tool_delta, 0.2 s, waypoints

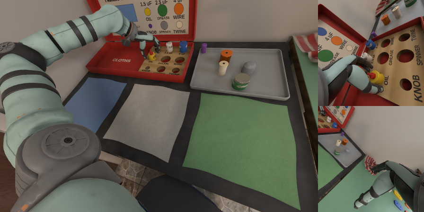R 354 112 51, 0 100 0, 34 0 94, 81, tips 13 -10 103, 18 89 104, 3 90 105. L -106 336 513, 0 100 0, -88 0 -47, 53, tips 13 -7 105, 18 -72 106, 3 -72 106. Base. Head 38 42. Camera 384, -17 83 54, 98 20 0

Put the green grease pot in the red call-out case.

R500500500500500500500 L501500486500500500509t500504500i500497500m500496500 E501499
